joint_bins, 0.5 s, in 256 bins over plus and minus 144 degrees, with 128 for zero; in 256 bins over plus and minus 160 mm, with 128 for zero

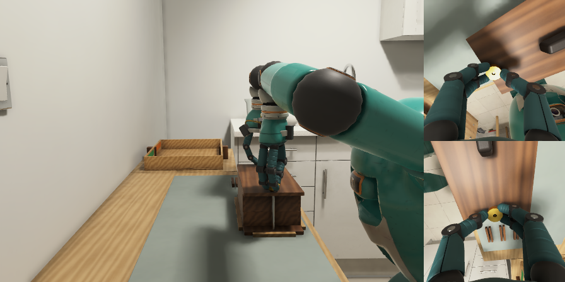R joints 141 79 -84 127 117 -90 82, 389 -165 959, 1 -1 -100, 100 -8 1, 16, tips 0 -18 144, 12 13 146, -12 16 146. L joints 133 62 -71 121 -65 94 -31, 388 84 960, 0 0 -100, -51 -86 0, 16, tips 0 17 145, 12 -15 146, -12 -15 146. Torso joints 342. Base. Camera 512 904 1197, 2 -99 -17, -100 -1 -2

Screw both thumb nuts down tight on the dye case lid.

131 128 125 128 129 129 160 0 128 128 128 128 128 128 128 128 128 127 128 130 128 127 129 117 2 128 128 128 128 128 128 128 128 128 128 128 128 128
